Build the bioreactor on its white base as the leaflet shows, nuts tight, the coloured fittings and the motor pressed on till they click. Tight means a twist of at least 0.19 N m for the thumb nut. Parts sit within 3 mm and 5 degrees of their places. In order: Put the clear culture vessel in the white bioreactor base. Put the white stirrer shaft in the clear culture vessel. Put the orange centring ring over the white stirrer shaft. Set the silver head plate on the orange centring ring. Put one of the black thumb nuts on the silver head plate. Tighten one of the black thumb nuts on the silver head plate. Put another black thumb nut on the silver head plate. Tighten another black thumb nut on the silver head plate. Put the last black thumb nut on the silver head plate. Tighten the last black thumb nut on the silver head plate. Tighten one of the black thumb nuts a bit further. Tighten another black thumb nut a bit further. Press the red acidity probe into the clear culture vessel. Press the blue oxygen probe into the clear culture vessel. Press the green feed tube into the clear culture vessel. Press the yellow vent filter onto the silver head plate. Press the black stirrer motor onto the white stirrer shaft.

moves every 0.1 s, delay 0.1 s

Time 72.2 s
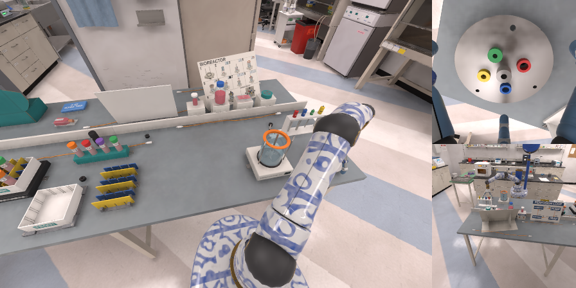C548 R635663378500600500480500598142t500405638i583548638m418548638e576575329 E488548

R500516499500501500500t500499500i501500500m499500500
R500509500
R500503500500500500500t500497499i504503498
R500500500
hold
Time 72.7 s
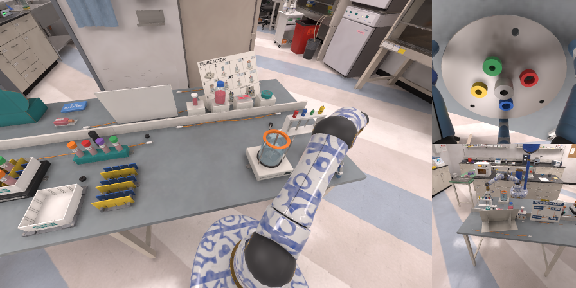C548 R635667378500600500480500598142t500404638i583548638m417548639e577577330 E488548

Rt500504503i496498503m504498503
Rt500509506i492495506m509495506
Rt500513508i489493508m512493508
Rt500512506i489493506m511494506
Rt500503501i498499501m501499501
Rt500506502i486492506m514492506
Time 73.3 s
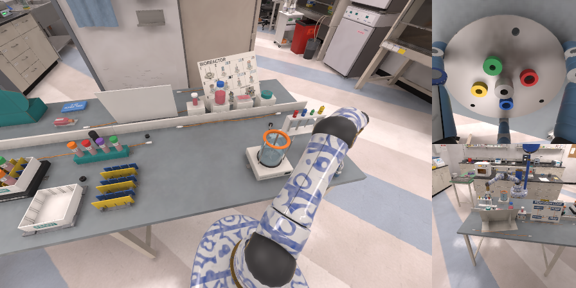C548 R635667378500600500481500598142t500414644i575544644m424543644e577577330 E488548

Rt500517505i472484509m528484509
Rt500525506i461477508m539478508
Rt500525506
Ri464479508
Ri464481507
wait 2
R500490500
R500481500
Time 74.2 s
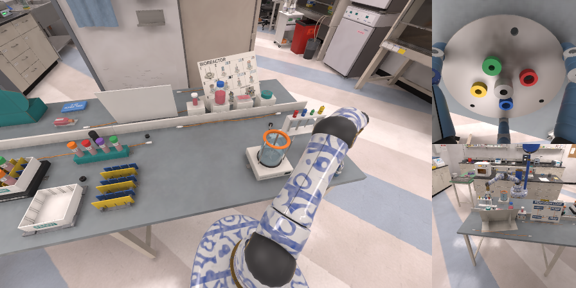C548 R635667378500600499481500598142t500415644i573542644m427542644e576576329 E488548

R499474500
R497471500
R493469500
R489466500
R483461499e483479495
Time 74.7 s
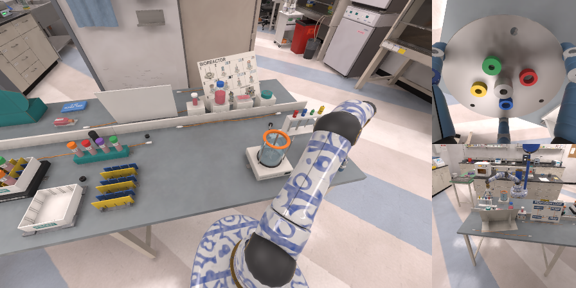C548 R633653378500600500480500598142t500415644i573542644m427542644e573568326 E488548

R477456499t500526507i465480508m535480508
R473454500
R473454500
R474454499
R473455499
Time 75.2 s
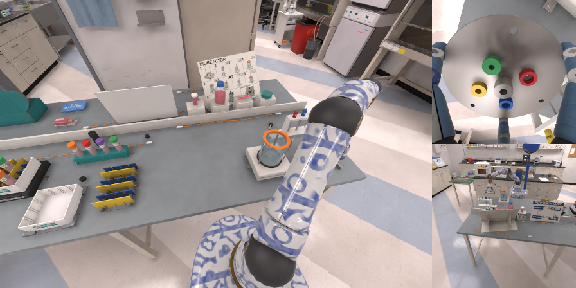C548 R621630377500600500481500598142t500414644i573542644m427542644e561555321 E488548

R469458499
R464463499
R458472499499501501500
R453482499
R449492499
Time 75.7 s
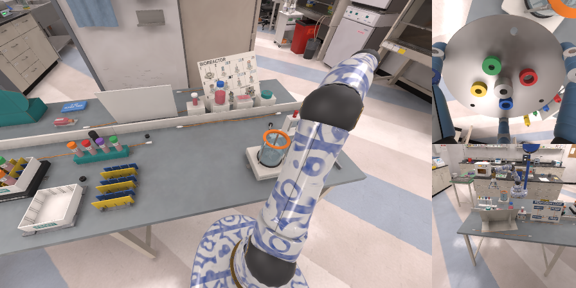C548 R601611377500600500481500598142t500415644i573542644m427542644e549545313 E488548

R448497498
R448498498i466481508m534479508
R449499499
R451505499
R458512498
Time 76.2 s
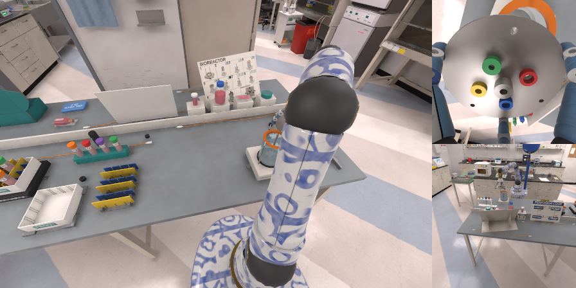C548 R571612376500600500482500598142t500414644i573542644m427541644e538538303 E488548

R475518499
R491520499
R499513500
hold
hold
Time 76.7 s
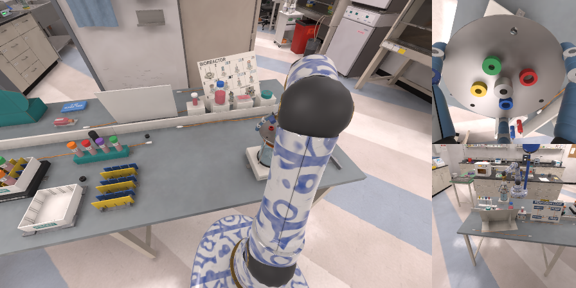C548 R564619376499600499481501598142t500414644i573542644m427541644e536538303 E488548

hold
R500499499
R500501499
R500503500
R500504500500500499500
R500503500
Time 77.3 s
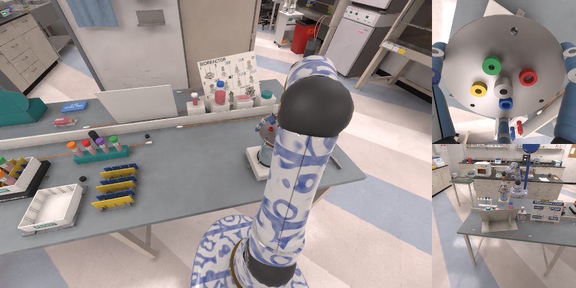C548 R564621376499600499481501598142t500414644i573542644m427541644e536538303 E488548

R500503500
R500504500
R500504499t500527507i467480508m533479508
R500503499
R500503500
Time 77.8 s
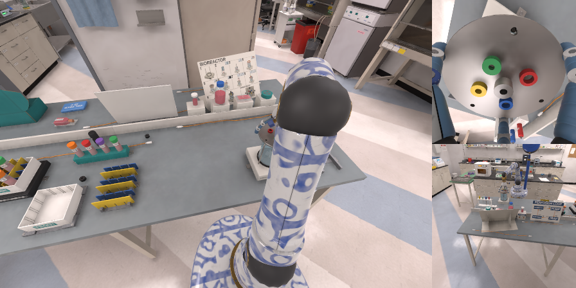C548 R564624376500600499481501598142t500414644i573542644m427541644e536538304 E488548

R500503500
R500504500
R500504499
R500503499
R500503500
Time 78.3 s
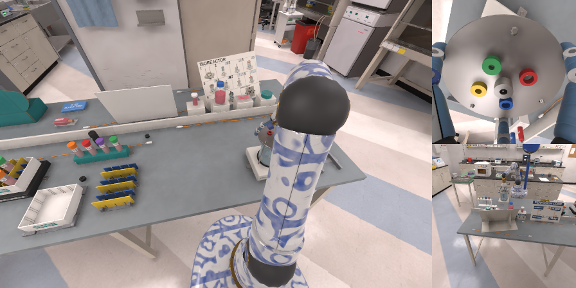C548 R564626376500600499481501598142t500414644i573542644m427541644e536538304 E488548

R500504500
R500504500
R500498500
R500498500
hold
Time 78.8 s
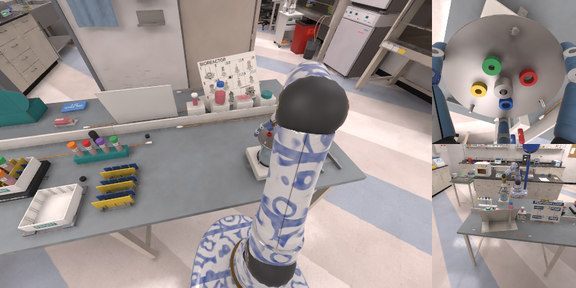C548 R564627376500600499481501598142t500414644i573542644m427541644e536539305 E488548

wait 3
Rt500524507i471482508m529481508
R500500499500499500500t500511504i487492505m513492505
Rt500499500i500500501m500500501
R500498500500499500500i501500500m499500500
R500491500500500500500t500499500i500500501m500500501
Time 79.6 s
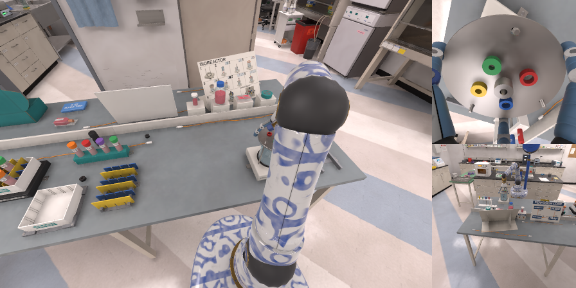C548 R564627376500600499480501598142t500412643i576543643m423543643e536538305 E488548

R500481500500501500500t500499500i500500501m500500501
R500471500500501500500t500497498i502501499m498501499
R500466500t500494496i505503496m495503496
R500470500t500492494i508505493m492505493
R500478500t500495496i506504495m494504495
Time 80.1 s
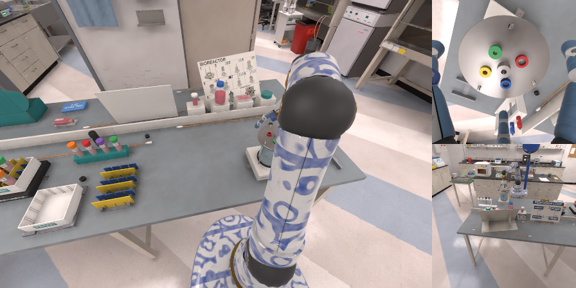C548 R564613376500600500481500598142t500406639i580546641m420545641e536537301 E488548

R500488501m497503497
R500496500i500501499
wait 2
Rt500501501
Rt500503502i499499501m502499501
Rt500507505i495497505m506497505
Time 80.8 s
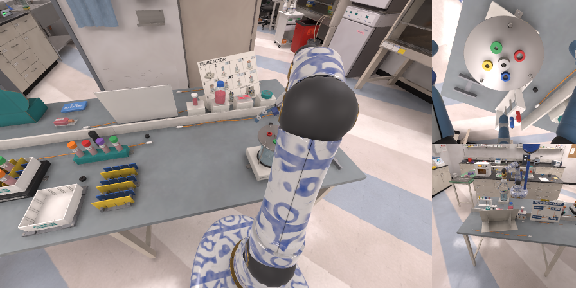C548 R564610376500600499481500598142t500405638i583548638m417548638e536537301 E488548

Rt500511507i491495507m510495507
Rt500511507i490494507m510494507
Ri492495505m508495505
hold
hold
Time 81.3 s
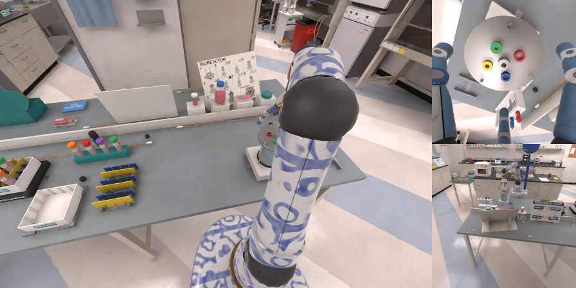C548 R564610376500600499481500598142t500418647i571541646m429541646e536537301 E488548

hold
R487500502501495500500t500503500i497498500m503498500
R472499503501489500500t500508500i492496500m508496500
R458498504500484500500t500511500i489494500m511494500
R450498506499481500500t500510500i490494500m510494500
R447498507500480500500t500508500i490494500m510494500
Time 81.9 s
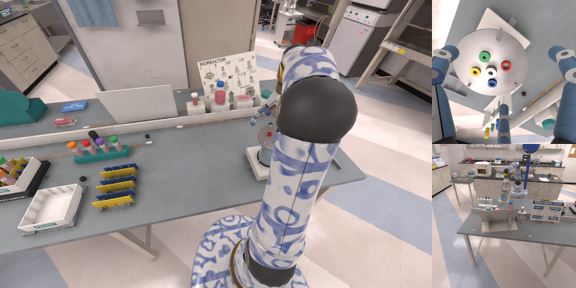C548 R551610377500600500464500593126t500428647i561535647m439535647e532536299 E488548

R446498506500480501500t500506500i490494500m510494500
R446498505500479501500t500506500i490494500m510494500
R447498506500479500500t500506500i490494500m510494500
R447498507500480500500t500507500i490494500m510494500
R446498506500480501500t500508500i490494500m510494500
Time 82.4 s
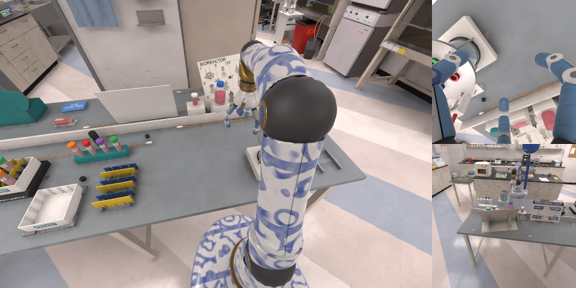C548 R522608381501600500431501573096t500439647i546527647m454527647e526537301 E488548

R446498506500480501500t500509500i490494500m510494500
R447498506500480501500t500509500i490494500m510494500
R447499506500479501500t500509500i489494500m511494500
R447499507500479501500t500510500i489494500m511494500
R447498506500480501500t500512500i490494500m510494500
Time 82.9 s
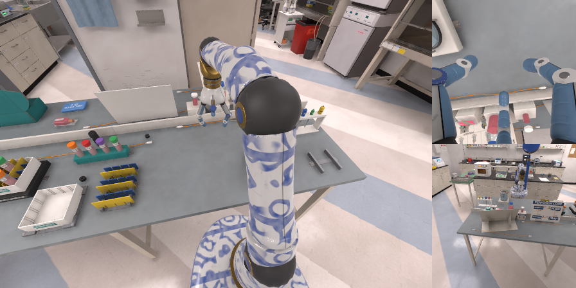C548 R489607384500600499407501537059t500454647i529517647m471517647e518542309 E488548

R446498506501480501500t500512500i495497500m505497500
R447498506501480501500t500513500i496498500m504498500
R449499506500480501500t500507500
R457499506500484500500t500506498i490494497m510494497
R468499504501488500500t500503500i499500500m501500500
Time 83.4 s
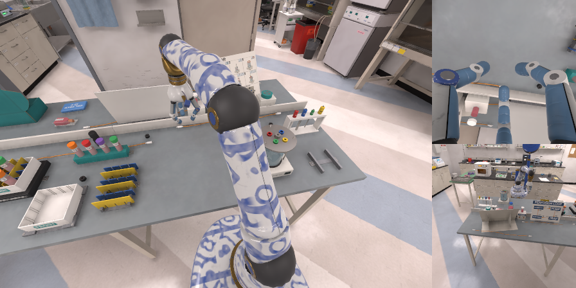C548 R464607387500600499400500505039t500469647i523513647m478513647e505553320 E488548

R483500502501493501500t500505499i497498499m503498499
Rt500503500i504502501m496502501
hold
hold
B500501500
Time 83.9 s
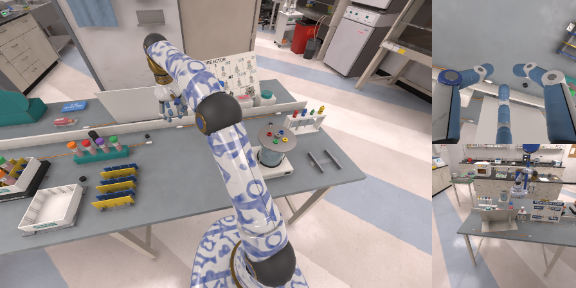C548 R457606388500600500400500496034t500474646i522512646m479512646e502555322 E488548

B502508500
B506520500
B510533500
B512542500
B514548500
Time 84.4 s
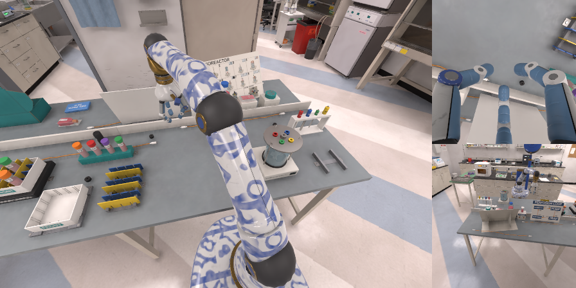C548 R457607388500600500400500496035t500474646i522513646m478513646e499555322 E488548

B514548501
B513544501
B510536500
B507523500
B503510500
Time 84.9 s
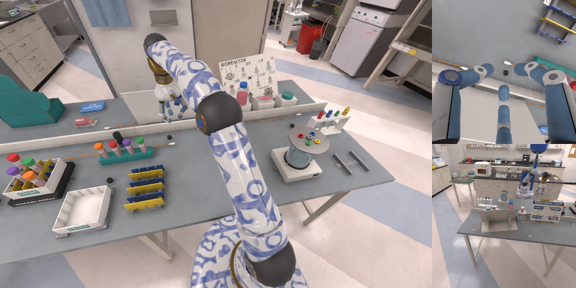C548 R457607388500600500400500496035t500474646i522513646m478513646e502555322 E488548

hold
hold
hold
hold
hold
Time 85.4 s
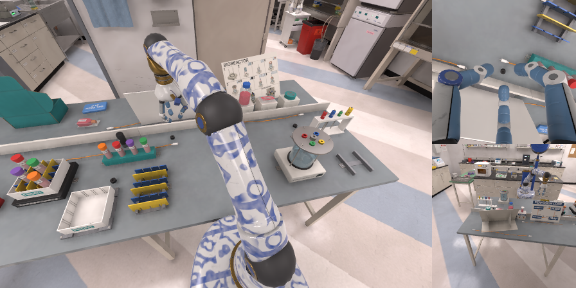C548 R457607388500600500400500496035t500474646i522513646m478513646e503555321 E488548

R496509507501500501500
R491521516503500501500
R486531524505500502500
R483536528506500503500
R482538530506500503500
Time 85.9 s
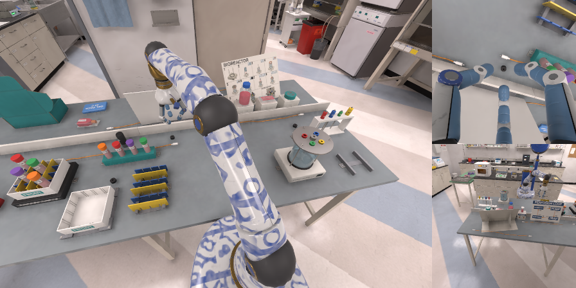C548 R453616396498600505400498496035t500474646i522513646m478513646e499562327 E488548

R482540531506501503500
R482540531507501504500
R482539530507500504500
R484536526506500503500
R487534522505500503500
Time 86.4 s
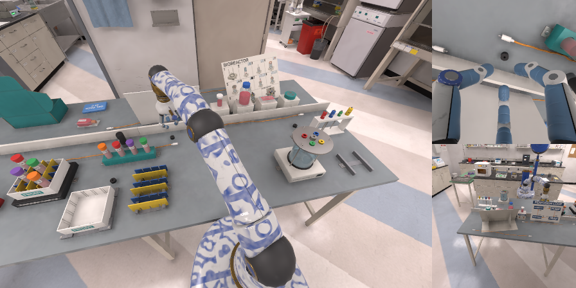C548 R443638412493599514400493496035t500474646i522513646m478513646e492581336 E488548

R491528515504500502500
R495522508
R498512503
R500504502
hold
